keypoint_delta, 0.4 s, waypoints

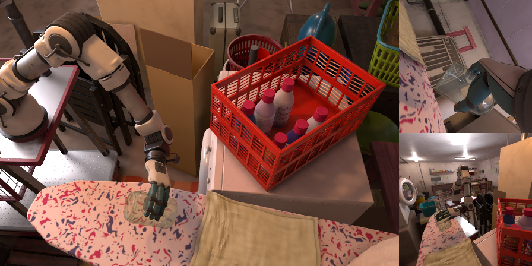R -144 818 346, -35 47 -81, 46 -67 -59, 77, tips 16 0 124, 21 91 125, 4 92 125, -12 94 121. Camera 930, -1 80 60, 100 1 0

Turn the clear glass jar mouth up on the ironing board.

R513517509461443489479489507t501539496i499479499m500489499r500495500
